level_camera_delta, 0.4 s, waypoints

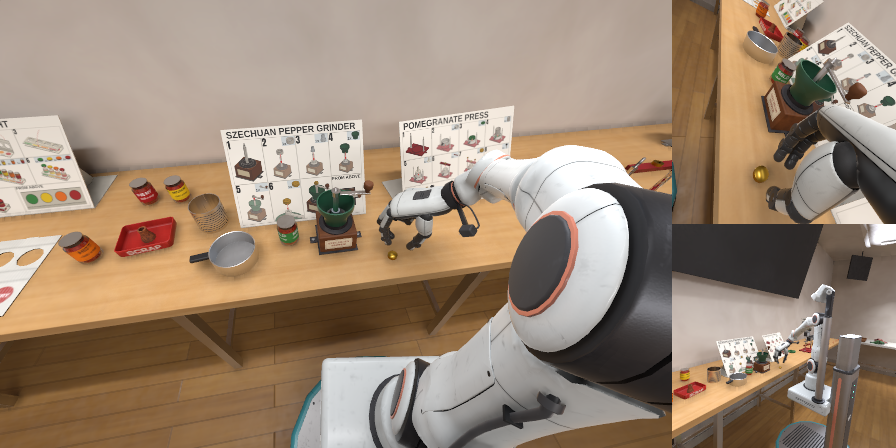R 182 562 440, -1 100 0, -89 -1 46, 38, tips 21 37 176, 34 96 178, 9 96 178, -14 57 94, -30 55 85. Base. Head -1 48. Camera 1426, 0 74 67, 100 0 0

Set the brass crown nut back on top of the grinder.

R485546489499490500501t499500500i500500500m500500500r500501500l500500500 B500500500
